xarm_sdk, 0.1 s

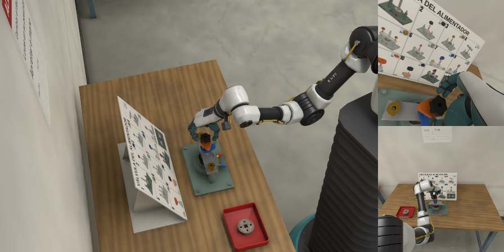R 513 -366 180, 0 -1 -100, 78 -62 0, 48, tips 15 15 124, 24 78 125, 6 79 125, -10 40 62, -21 39 56. Base. Camera 1062 681 1562, -28 -61 -74, -88 48 -5
arm.set_servo_cartesian([513.0, -365.9, 179.9, 179.8, 0.3, 51.6])
arm.set_gripper_position(429)
arm.move_thumb(14.8, 14.9, 124.2)
arm.move_index(24.3, 78.0, 125.4)
arm.move_middle(6.3, 78.7, 125.0)
arm.move_ring(-9.8, 40.2, 61.7)
arm.move_little(-21.4, 39.1, 56.3)
base.move(0.0, 0.0, 0.0)

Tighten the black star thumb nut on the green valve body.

arm.set_servo_cartesian([512.2, -366.1, 180.1, 179.9, 0.3, 80.1])
arm.set_gripper_position(420)
arm.move_thumb(15.0, 15.2, 124.2)
arm.move_index(23.3, 78.1, 125.4)
arm.move_middle(6.5, 78.6, 125.0)
arm.move_ring(-9.8, 40.2, 63.7)
arm.move_little(-21.0, 39.5, 58.6)
base.move(-0.1, 0.2, 0.0)
